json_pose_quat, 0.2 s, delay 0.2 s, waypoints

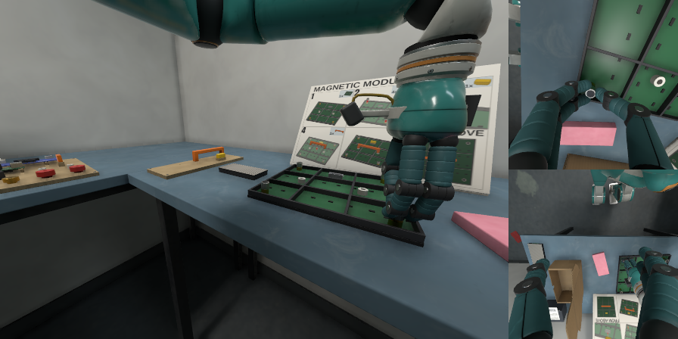R 290 -150 1084, 0 0 -100, 0 100 0, 126, tips 0 -75 146, 12 74 147, -12 74 147. L 445 0 834, 0 0 -100, 98 21 0, 4, tips 0 11 145, 12 -11 146, -12 -11 146. Base. Head 33 16. Camera 172 50 940, 81 52 -27, 54 -84 0
{"right": {"position": [0.290, -0.150, 1.084], "rotation": [0.001, 0.000, 1.000, 0.000], "gripper": 0.126, "thumb": [0.000, -0.075, 0.146], "index": [0.012, 0.074, 0.147], "middle": [-0.012, 0.074, 0.147]}, "left": {"position": [0.445, 0.000, 0.834], "rotation": [0.003, 0.630, 0.776, 0.000], "gripper": 0.004, "thumb": [0.000, 0.011, 0.145], "index": [0.012, -0.011, 0.146], "middle": [-0.012, -0.011, 0.146]}, "base": [0.000, 0.000, 0.000], "head": [0.569, 0.273]}

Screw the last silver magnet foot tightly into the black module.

{"right": {"position": [0.290, -0.150, 1.085]}, "left": {"position": [0.445, -0.002, 0.833], "rotation": [0.002, 0.806, 0.592, -0.001], "gripper": 0.000, "thumb": [0.000, 0.005, 0.142], "index": [0.012, -0.006, 0.144], "middle": [-0.012, -0.004, 0.143]}, "head": [0.566, 0.272]}
